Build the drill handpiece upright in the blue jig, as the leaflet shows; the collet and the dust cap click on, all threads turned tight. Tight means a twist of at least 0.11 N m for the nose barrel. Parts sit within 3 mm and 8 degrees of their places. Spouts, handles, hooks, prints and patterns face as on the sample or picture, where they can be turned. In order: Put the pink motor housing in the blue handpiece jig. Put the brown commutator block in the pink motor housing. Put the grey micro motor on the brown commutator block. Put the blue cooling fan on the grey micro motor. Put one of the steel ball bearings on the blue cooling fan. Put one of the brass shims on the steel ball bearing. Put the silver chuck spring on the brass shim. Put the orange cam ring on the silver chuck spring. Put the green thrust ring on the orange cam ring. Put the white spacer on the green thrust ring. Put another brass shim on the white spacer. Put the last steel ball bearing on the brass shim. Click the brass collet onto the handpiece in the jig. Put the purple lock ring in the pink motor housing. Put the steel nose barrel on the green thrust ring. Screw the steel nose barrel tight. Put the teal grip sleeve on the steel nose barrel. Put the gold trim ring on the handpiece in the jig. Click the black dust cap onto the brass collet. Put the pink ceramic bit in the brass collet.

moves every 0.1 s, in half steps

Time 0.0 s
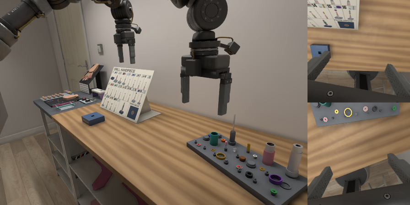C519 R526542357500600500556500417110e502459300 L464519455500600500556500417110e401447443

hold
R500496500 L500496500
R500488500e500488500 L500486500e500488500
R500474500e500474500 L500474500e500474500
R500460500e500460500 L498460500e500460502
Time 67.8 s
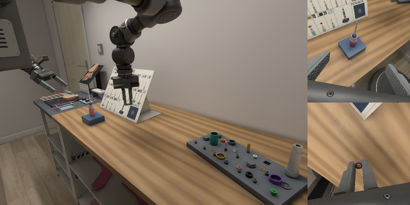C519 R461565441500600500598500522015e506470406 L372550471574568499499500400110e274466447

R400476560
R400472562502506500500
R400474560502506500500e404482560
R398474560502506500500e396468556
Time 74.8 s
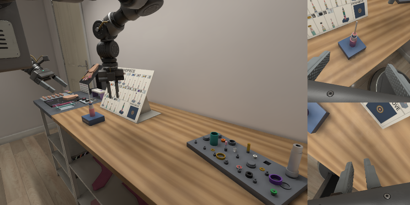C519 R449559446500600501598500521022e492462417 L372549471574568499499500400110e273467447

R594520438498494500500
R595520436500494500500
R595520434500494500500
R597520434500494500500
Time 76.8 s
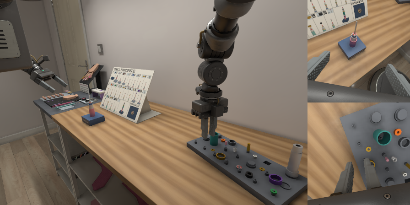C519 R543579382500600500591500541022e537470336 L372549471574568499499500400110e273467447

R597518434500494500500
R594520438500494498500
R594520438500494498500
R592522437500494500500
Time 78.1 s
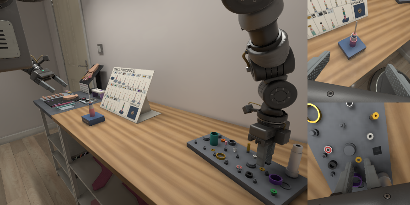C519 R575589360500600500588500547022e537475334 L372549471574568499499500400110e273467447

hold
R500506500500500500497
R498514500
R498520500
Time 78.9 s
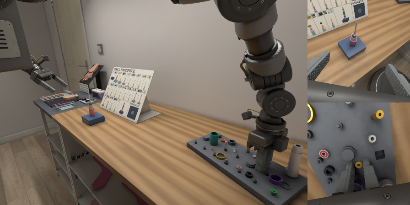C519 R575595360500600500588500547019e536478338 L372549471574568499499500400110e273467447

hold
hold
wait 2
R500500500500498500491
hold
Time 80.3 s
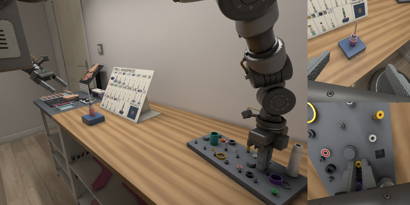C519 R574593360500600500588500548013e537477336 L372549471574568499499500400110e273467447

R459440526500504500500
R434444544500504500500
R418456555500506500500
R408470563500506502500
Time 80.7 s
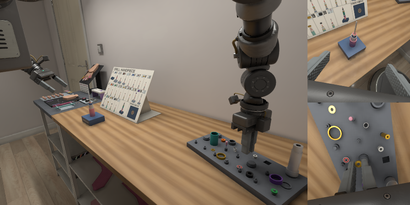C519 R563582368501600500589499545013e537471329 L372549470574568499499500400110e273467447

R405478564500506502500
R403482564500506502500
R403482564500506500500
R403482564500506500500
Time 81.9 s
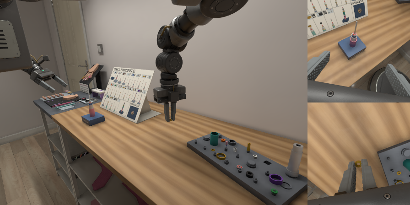C519 R507571406500600500594499534013e534473360 L372549471574568499499500400110e273467447

R405482564500506500500e466500599
R406482562500506500500e458500600
R406482562500506500500
R405480564500506502500
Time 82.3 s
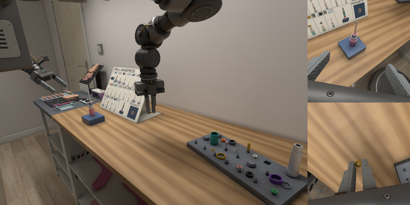C519 R488567419501600500596499530013e526473380 L372549471574568499499500400110e273467447

R403482564500506502500e438490598
R403480564500506500500e430474599
R405480564500506500500
R406482562500506500500
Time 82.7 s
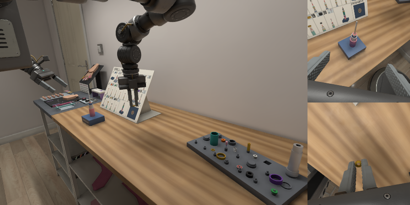C519 R469563432500600500597500526013e513470399 L372550471574568499499500400110e274467447

R404482562500506500500e417484581
R404482562500506500500e409470581
R405480564500506500500e407474571
R405478564500506500500e408486561
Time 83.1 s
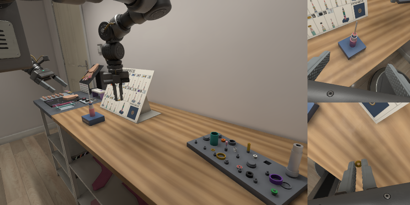C519 R451560445501600500598500521013e496465415 L372549471574568499499500400110e273467447

R406482562500506500500e406494554
R406482562500506500500e404492550
R403482564e396474546
R406482562502506500500e390476538
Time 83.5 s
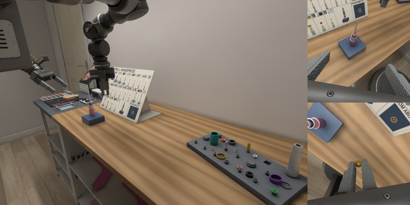C519 R432557457500600499598500518013e476463425 L372550471574568499499500400110e273467447

R405478564502506500500e391480532
R408482561500506500500e391496526
R412482559500504500500e389498520
R428486547500504500500e405500512
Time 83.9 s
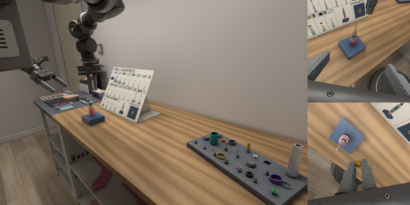C519 R414553470500600499599500514013e454461430 L372549471574568499499500400110e273467447

R447488536502504500500
R469492523
R483496513
hold
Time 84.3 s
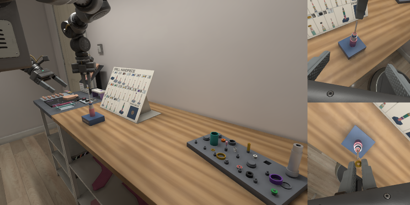C519 R406551475500600500599500512013e442461431 L372549471574568499499500400110e273467447

R498500502
hold
hold
R500508498
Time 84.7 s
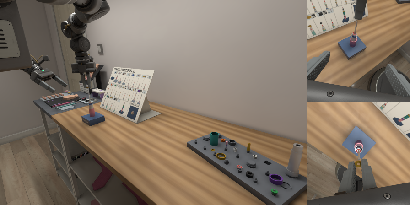C519 R405551476500600500599500512013e442461431 L372549471574568499499500400110e273467447

R500518498500502500500
R500526496
R500528498
R500522500
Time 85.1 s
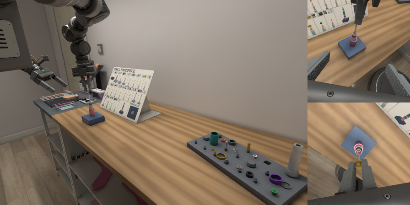C519 R405556475500600500599500511013e441464431 L372549471574568499499500400110e273467447

R500514500
R500508498
hold
hold
hold
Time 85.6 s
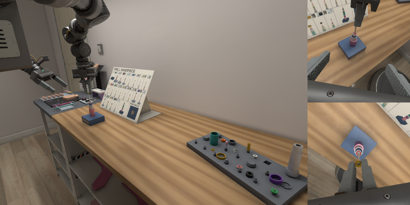C519 R405557475500600500599500511013e441466431 L372549471574568499499500400110e273467447

R500508500
R500520500
R500540500
R500550500
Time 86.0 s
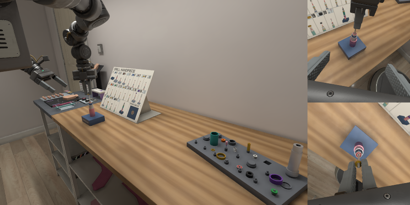C519 R405561475500600500599500511013e440469431 L372549471574568499499500400110e273467447

R500552500
R500544500
R500530500
R500518498
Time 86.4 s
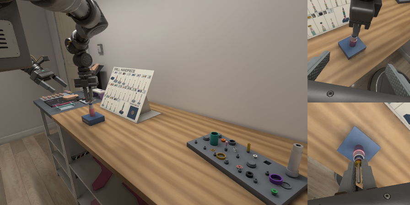C519 R405570475500600500599500511013e438475430 L372549471574568499499500400110e273467447

R500508500
hold
hold
R500500500500500500508
hold
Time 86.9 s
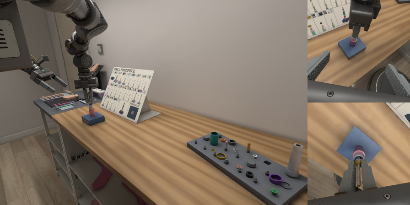C519 R405571475500600500599500511013e438476430 L372549471574568499499500400110e273467447

hold
hold
hold
R500488500
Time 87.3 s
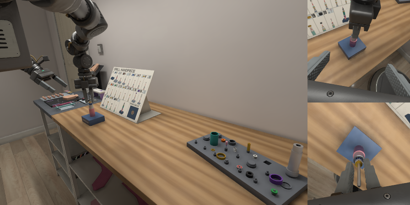C519 R405571475500600500599500511021e438476430 L372549471574568499499500400110e273467447

R500474500
R502452500e514460503
R502436498e516448505
R504426496
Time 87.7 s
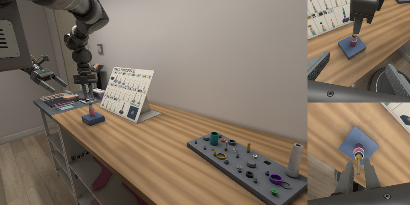C519 R405563475500600500599500511021e440469431 L372549471574568499499500400110e273467447

R508428492
R533446481500496500500
R557468468498494500500
R584492455498492500500
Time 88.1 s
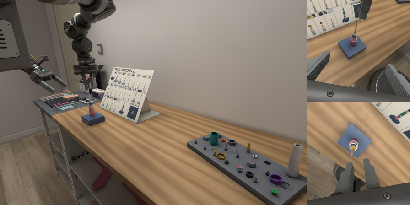C519 R411552472501600500599499513021e450461431 L371549471574568499499500400110e273467447

R598506446500490502500e617490480
R604516442500490502500e623494473
R602518442500490500500
R600518442498490500500
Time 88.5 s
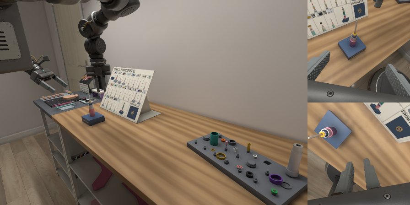C519 R431554461500600500598500520021e473460426 L372550471574568499499500400110e273467447

R598516444498490500500
R600520442498490500500
R602520442500490500500e590500449
R602520442500490500500
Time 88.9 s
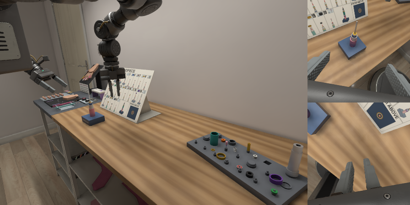C519 R450558450500600500596500527021e493461416 L372549471574568499499500400110e273467447

R602518444500490500500
R602520442500490500500
R600516444500490500500
R600518442500490500500
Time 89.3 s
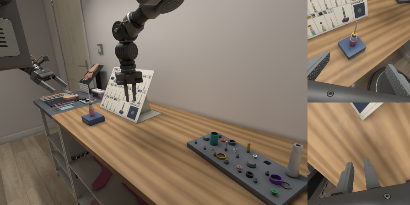C519 R470561438500600500594500533021e510462403 L372550471574568499499500400110e274467447

R602520442500490498500e569502423
R600518444500490498500e561502422
R600518444500490500500e557500418
R600518444500490500500e555508412
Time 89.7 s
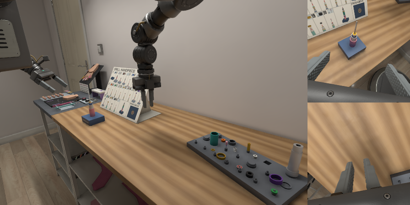C519 R490565427500600500592500540021e523463387 L372550471574568499499500400110e273467447

R602518444500490500500e549520410
R602518442500490500500e546522408
R602518442500490500500
R602520442500490498500
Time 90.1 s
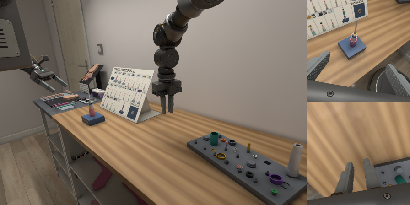C519 R510569415499600500589500546021e532466369 L372549471574568499499500400110e274467447

R600518444500488498500
R600518444500488500500
R600518444500490500500
R600518442500490500500
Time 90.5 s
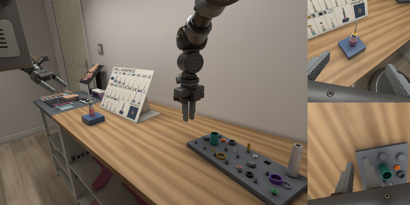C519 R530573404499600500585500553021e536468354 L372549471574568499499500400110e273467447

R602518440500490498500
R600518442500490498500
R598520446500490500500
R596526446500490500500
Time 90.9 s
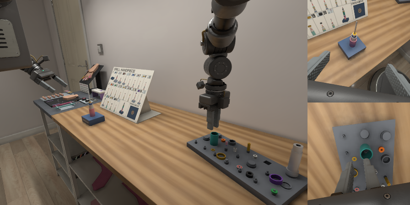C519 R550576392499600500581500559021e537470345 L372549471574568499499500400110e274467447

R588532453500490498500
R567538463
R543540476500496498500
R520532489
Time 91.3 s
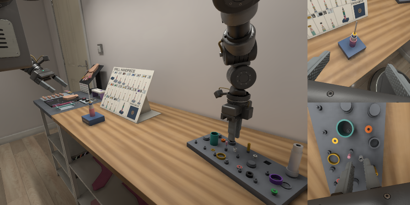C519 R564584385500600500578500562021e537473346 L372549471574568499499500400110e273467447

R506520496
R500510500500500500500
hold
hold
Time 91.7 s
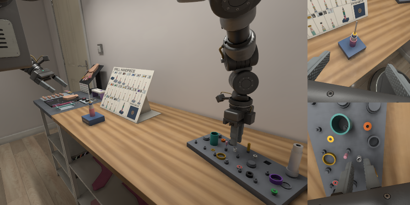C519 R565587384500600500578500563021e536475347 L372549471574568499499500400110e274467447

hold
R500510500
R500520502500498500500
R500532502
R502536502
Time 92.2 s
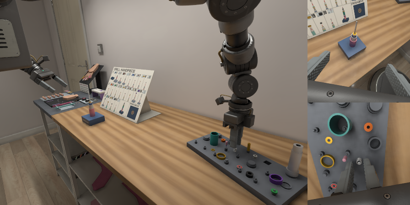C519 R565589384500600500577500563021e536477349 L372549471574568499499500400110e274467447

R500530500
R500518498
R498508500
hold
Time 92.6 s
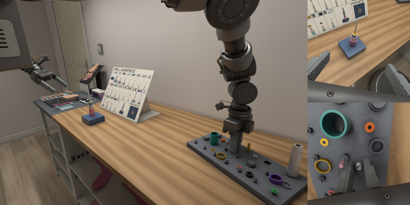C519 R565594384500600500577500563021e535480351 L372549471574568499499500400110e274467447

hold
R500498500500500500488
hold
hold
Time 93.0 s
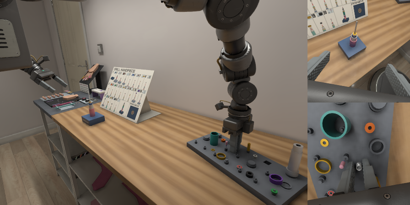C519 R565594384500600500577500564011e535480351 L372549471574568499499500400110e274467447

hold
R500500500
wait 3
R500488500
R500470500
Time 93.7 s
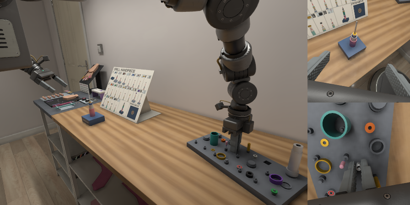C519 R565594384500600500577500564011e535479351 L372549471574568499499500400110e274467447

R496440502
R490416504
R480400511500502500500
R465396519500504500500
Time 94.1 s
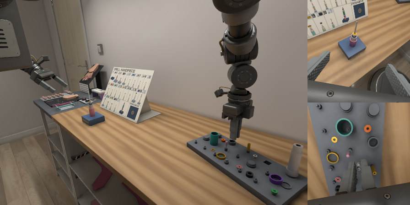C519 R563579385500600500578500563011e537472343 L372549471574568499499500400110e274467447

R445412532500506500500
R424430543498508500500
R408458551498510500500
R400476556500510500500
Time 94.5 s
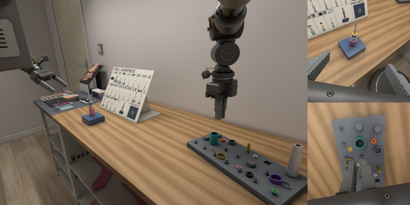C519 R550565393501600500581499559011e537467340 L372549470574568499499500400110e274467447

R396488558500510502500
R396490558500510502500
R396492558500510502500
R398492558500510502500e489494574
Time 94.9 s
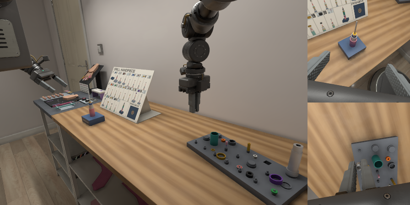C519 R529563404501600500585499553011e536467350 L372549471574568499499500400110e274467447

R396490558500512502500e485492581
R398488558500512500500e481492587
R398490558500510500500
R398490558500510500500
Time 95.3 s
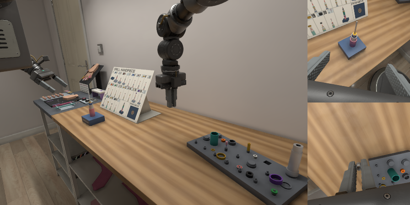C519 R509561416501600500588499547011e532466367 L372550471574568499499500400110e273467447

R396490558500510502500
R398490556500510502500
R398490556500510502500e451494590
R396490558500510500500e440490596
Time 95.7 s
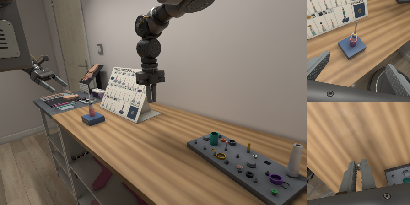C519 R489559428500600500591500540011e524466385 L372549471574568499499500400110e273467447

R398488558500510500500e434478594
R398490556500510500500e429480589
R398488558500512500500
R398490558500512500500
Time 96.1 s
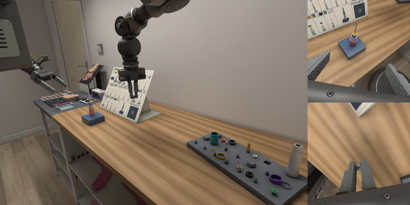C519 R469557439500600500594500533011e510463403 L372549471574568499499500400110e274467447

R398490556500510500500e417496573
R400490556500510502500e411480567
R398488558502510500500e401476564
R398488556500510500500e404488556
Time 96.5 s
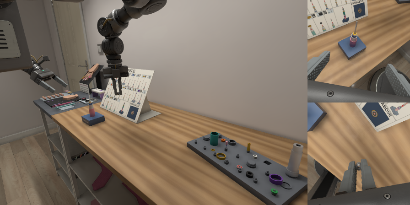C519 R449555451500600500596500526011e492460417 L372550471574568499499500400110e273467447

R398488556500510500500e402500550
R400490556500510500500e400504544
R398490558502510500500e392502540
R398492556502510500500e391502534
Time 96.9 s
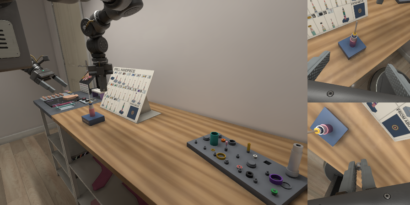C519 R429553462500600500598500520011e471460426 L372549471574568499499500400110e273467447

R402490556502510500500e385504526
R408492551500510500500e389504520
R422490543500508500500
R443492532502506500500
